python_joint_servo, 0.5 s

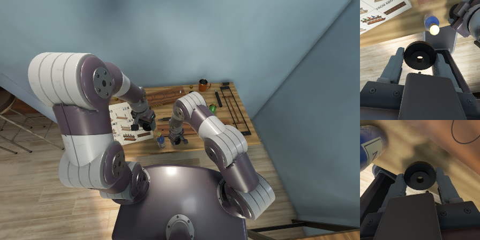R joints -39 57 21 86 1 16 -16, 377 65 59, 0 0 -100, 81 -59 0, 57. L joints 3 3 23 123 -1 32 -17, 339 207 298, 0 0 -100, -24 -97 0, 57. Torso joints 803. Base. Camera 12 8 886, 54 5 -84, 9 -100 0
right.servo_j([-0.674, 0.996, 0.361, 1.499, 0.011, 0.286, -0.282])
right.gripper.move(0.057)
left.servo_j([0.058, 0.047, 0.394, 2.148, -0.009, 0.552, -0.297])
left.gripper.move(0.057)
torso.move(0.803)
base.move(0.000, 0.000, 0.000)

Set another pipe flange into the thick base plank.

right.servo_j([-0.674, 0.981, 0.360, 1.508, 0.010, 0.294, -0.282])
right.gripper.move(0.044)
left.servo_j([0.103, 0.079, 0.346, 2.064, -0.009, 0.648, -0.206])
left.gripper.move(0.045)
